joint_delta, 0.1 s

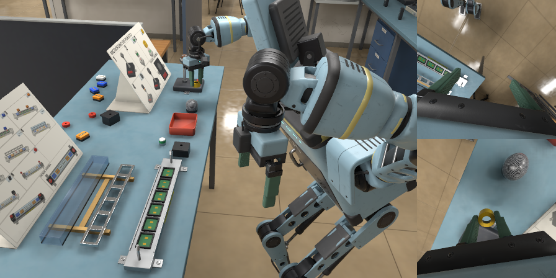R joints 72 120 -46 107 -69 81 -117, 303 -610 942, 1 -1 -100, 93 37 0, 34. L joints 16 136 41 90 -45 103 -151, 440 345 1174, 0 0 -100, 0 100 0, 110. Torso joints 325. Base. Camera 679 820 1604, -25 -80 -55, -96 28 1

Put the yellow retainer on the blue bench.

R492485465537473446535490 B500500500
